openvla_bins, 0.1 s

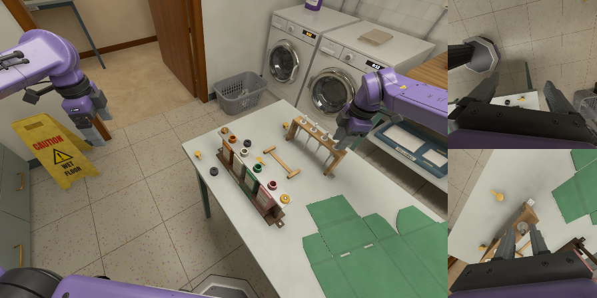R 387 -25 650, 0 63 78, -12 77 -62, 32. L -342 -58 550, 0 63 78, -18 -77 62, 93. Base. Camera 650, 0 -62 -78

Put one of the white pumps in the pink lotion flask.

128 129 128 128 128 128 86 128 128 128 128 128 128 253 128 128 128
